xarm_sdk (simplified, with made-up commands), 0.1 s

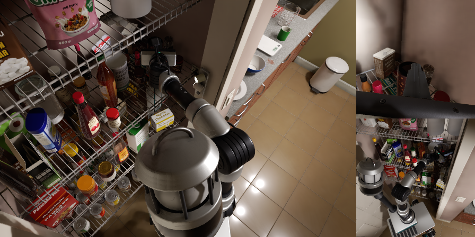R 624 237 579, 96 6 -28, 6 -100 0, 0. Camera -187 204 1248, 54 -7 -84, 0 -100 8
arm.set_servo_cartesian([623.9, 237.3, 579.4, -179.4, -73.5, 2.9])
arm.set_gripper_position(0)

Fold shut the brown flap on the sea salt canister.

arm.set_servo_cartesian([625.0, 238.1, 575.4, -179.4, -73.3, 2.8])
